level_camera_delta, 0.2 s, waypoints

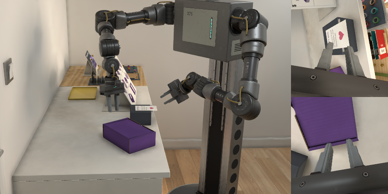R -143 603 1663, 6 99 -13, -78 -3 -62, 29. L 108 605 1822, -66 60 45, 50 80 -32, 26. Base. Camera 745, 0 31 95, 100 -1 0

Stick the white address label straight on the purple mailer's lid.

R502500499500500499500 L500520505509500518500 B500500499
